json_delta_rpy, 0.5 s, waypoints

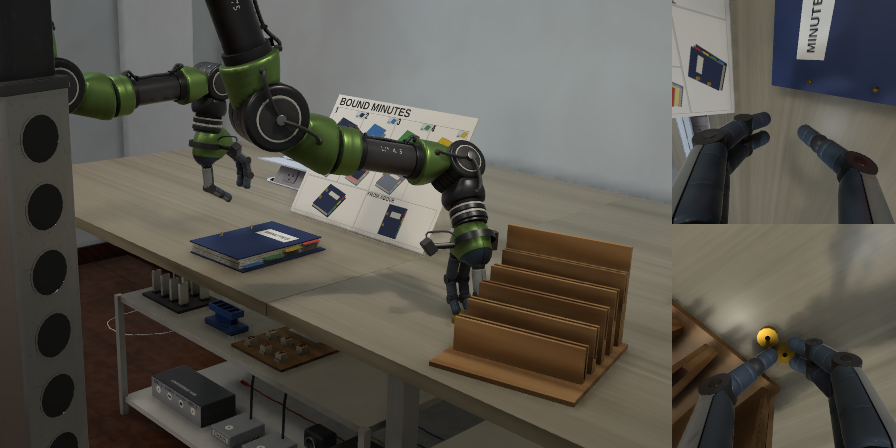R 379 -551 16, 2 2 -100, 69 73 2, 11, tips 0 -16 145, 12 12 147, -12 12 146. L 568 39 104, 48 -16 -86, -82 27 -50, 29, tips 0 24 145, 12 -23 147, -12 -23 147. Base. Camera -968 -1007 565, 85 44 -28, 47 -88 2

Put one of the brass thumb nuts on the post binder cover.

{"right": {"position": {"x": 0.7, "y": 4.2, "z": 13.1}, "rotation": {"roll": 0.3, "pitch": -0.1, "yaw": 0.0}, "grip": 0.00, "thumb": {"thumb_x": 0.0, "thumb_y": 12.3, "thumb_z": -4.3}, "index": {"index_x": 0.0, "index_y": -8.9, "index_z": -4.0}, "middle": {"middle_x": 0.0, "middle_y": -10.0, "middle_z": -4.0}}, "left": {"position": {"x": -0.1, "y": 0.0, "z": 0.0}, "rotation": {"roll": 0.0, "pitch": 0.3, "yaw": -0.2}, "thumb": {"thumb_x": 0.0, "thumb_y": 0.3, "thumb_z": 0.1}, "index": {"index_x": 0.0, "index_y": 0.6, "index_z": -0.5}, "middle": {"middle_x": 0.0, "middle_y": 0.6, "middle_z": -0.5}}, "base": {"forward": 0.2, "left": 0.2, "turn_left": 0.1}}
